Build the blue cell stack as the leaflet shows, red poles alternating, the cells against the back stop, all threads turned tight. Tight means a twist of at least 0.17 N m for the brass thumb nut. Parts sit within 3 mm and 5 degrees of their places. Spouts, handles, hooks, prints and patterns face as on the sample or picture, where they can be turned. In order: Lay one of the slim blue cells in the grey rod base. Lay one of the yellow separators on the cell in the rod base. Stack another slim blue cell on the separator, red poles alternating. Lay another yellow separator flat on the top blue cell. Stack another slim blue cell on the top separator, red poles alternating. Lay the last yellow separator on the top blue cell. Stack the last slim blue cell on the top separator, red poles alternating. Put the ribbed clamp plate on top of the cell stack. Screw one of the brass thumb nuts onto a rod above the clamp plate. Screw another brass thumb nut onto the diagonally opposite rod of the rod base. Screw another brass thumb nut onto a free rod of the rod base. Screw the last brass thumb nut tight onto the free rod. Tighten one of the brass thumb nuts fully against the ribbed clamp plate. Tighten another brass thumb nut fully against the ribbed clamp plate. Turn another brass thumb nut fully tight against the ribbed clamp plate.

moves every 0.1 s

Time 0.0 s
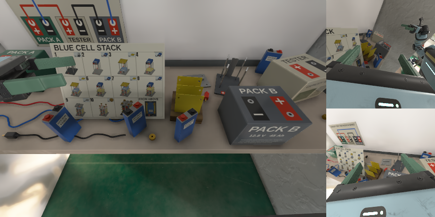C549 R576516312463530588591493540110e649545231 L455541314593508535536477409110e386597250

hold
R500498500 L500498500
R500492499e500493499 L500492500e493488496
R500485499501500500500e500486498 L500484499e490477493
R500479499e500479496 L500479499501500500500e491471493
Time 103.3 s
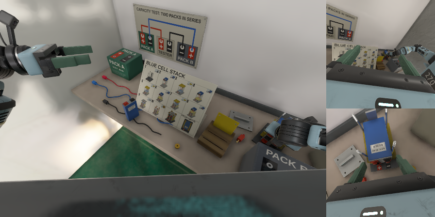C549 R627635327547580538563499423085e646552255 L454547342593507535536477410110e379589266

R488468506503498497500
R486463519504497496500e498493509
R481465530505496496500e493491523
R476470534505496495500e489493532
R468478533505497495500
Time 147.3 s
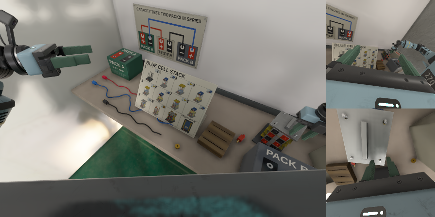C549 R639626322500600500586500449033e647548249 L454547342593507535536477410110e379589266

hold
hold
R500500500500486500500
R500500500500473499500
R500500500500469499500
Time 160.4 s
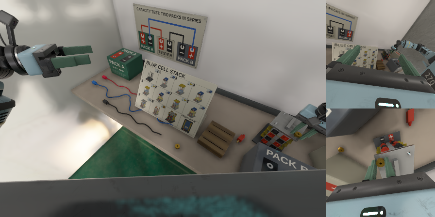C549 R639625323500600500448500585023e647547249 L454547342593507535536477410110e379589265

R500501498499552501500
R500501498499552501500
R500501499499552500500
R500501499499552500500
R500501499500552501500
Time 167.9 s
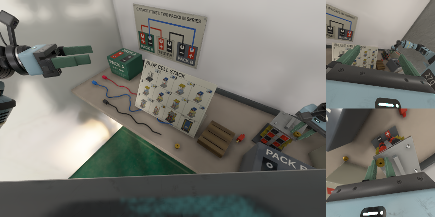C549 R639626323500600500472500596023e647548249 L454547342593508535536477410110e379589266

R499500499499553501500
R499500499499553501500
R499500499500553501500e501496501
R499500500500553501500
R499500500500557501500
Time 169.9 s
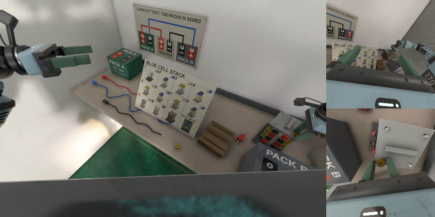C549 R639626323500600500538500592034e647548249 L454547342593507535536477410110e379589266

R500500500500448499500
R500500500500448500500
R500500500500448500500
R500500500501448500500
R500500500500448500500
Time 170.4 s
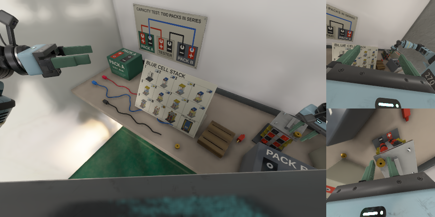C549 R639626323499600500453500588034e647548249 L454547342593507535536477410110e379589266

R500500500500448499500
R500500500500448499500e500497501
R500500500500448500500
R500499501501448500500
R500502499500448500500
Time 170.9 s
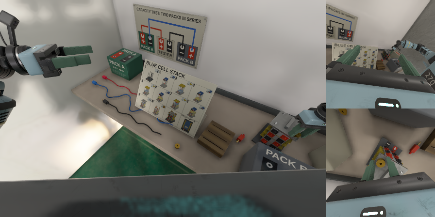C549 R639626323499600500400499509034e647548249 L454548342593508535536477410110e379589266

R500500500500448499500
R500500500500448499500
R499500500500448500500
R500500500500449500500
R500500500501449499500
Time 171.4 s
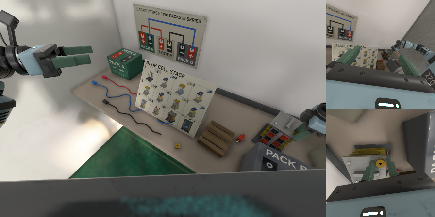C549 R639626323500600499444499417034e647548249 L454547342593507535536477410110e379589266

R500500500501448499500
R500500500500448500500
R500500500500448500500
R500500500500448499500e501496501
R500500500500448499500
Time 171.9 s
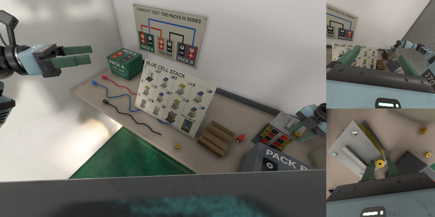C549 R639626322500600499535499406034e647548249 L454547342593508535536477410110e379589265

R500498501501444500500
R501499500501446500500
R501501499500448499500
R500500500500448499500
R499500501500452500500
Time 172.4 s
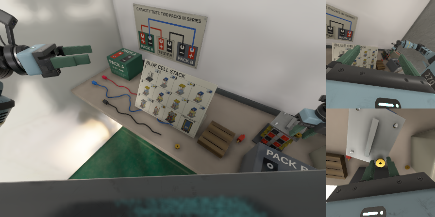C549 R639626322500600500598500480034e647548249 L454547342593508535536477410110e379589265

R500500500500470500500
hold
hold
hold
R500500500500500500487
hold
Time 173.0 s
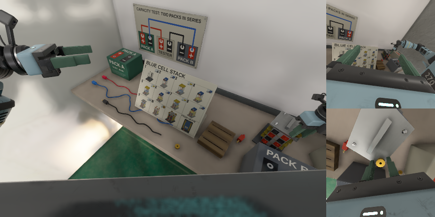C549 R639626322500600500600500498031e647548249 L454547342593507535536477410110e379589265

hold
hold
R500500500500512500500
R500500500500533500500
R500500500500547501500
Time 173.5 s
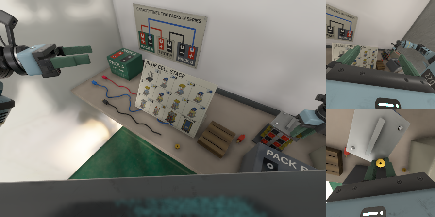C549 R639626322500600500597500475024e647548249 L454547342593507535536477410110e379589265

R500500500500551501500
R500500500500552501500
R500500500500552500500
R500500500500552501500
R500500500500551501500e500497501
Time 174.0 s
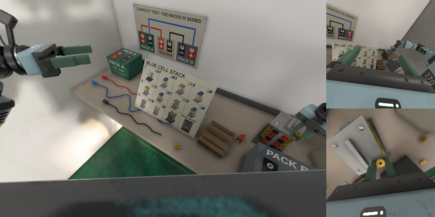C549 R639626323500600500534500406024e647548248 L454547342593507535536477410110e379589265

R501500500499552501500
R501500500499552500500
R501500499499552500500
R500500499500552500500
R500500499500552500500
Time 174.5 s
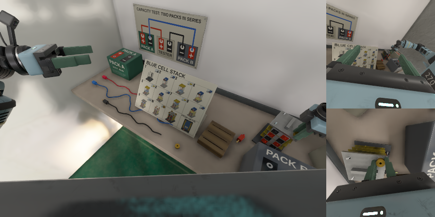C549 R639626323500600500441500420024e647548249 L454547342593508535536477410110e379589266

R500500499499552501500
R500500499499551501500
R500500499499551501500
R500500499500552501500
R500500499500552501500
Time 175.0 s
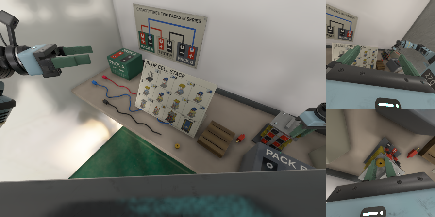C549 R639626323500600500400500504024e647548249 L454547342593508535536477410110e379589266

R500500499499552501500
R500500499499552501500e500498502
R500500499500552501500
R500500499500552501500
R500500499500552501500
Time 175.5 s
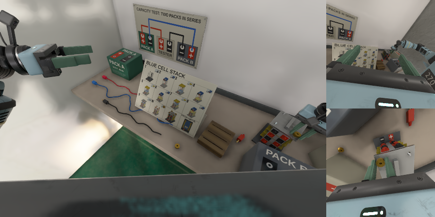C549 R639626323500600500448500585024e647548249 L454547342593508535536477410110e379589266

R500500499500552501500
R500500500499552501500
R500500500499552501500
R500500500500552500500
R500500500500551500500
